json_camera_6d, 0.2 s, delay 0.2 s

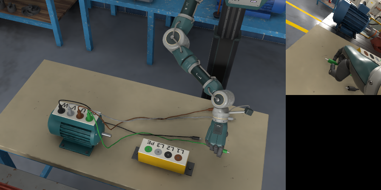R 313 229 1310, 16 72 67, -38 67 -63, 2, tips 18 34 106, 19 58 108, 7 44 65, -10 42 58, -22 41 53. Base. Camera 1163, 0 -67 -75
{"arm": {"position": [0.313, 0.229, 1.310], "rotation": [0.909, 0.152, -0.388, -0.383, 0.672, -0.634], "gripper": 0.002, "thumb": [0.018, 0.034, 0.106], "index": [0.019, 0.058, 0.108], "middle": [0.007, 0.044, 0.065], "ring": [-0.010, 0.042, 0.058], "little": [-0.022, 0.041, 0.053]}, "base": [0.000, 0.000, 0.000]}

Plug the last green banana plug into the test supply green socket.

{"arm": {"position": [0.280, 0.205, 1.295], "rotation": [0.962, 0.211, -0.172, -0.269, 0.633, -0.726], "gripper": 0.000, "thumb": [0.018, 0.040, 0.103], "index": [0.020, 0.052, 0.105], "middle": [0.007, 0.045, 0.063], "ring": [-0.010, 0.043, 0.056], "little": [-0.022, 0.041, 0.052]}, "base": [0.000, 0.000, 0.000]}
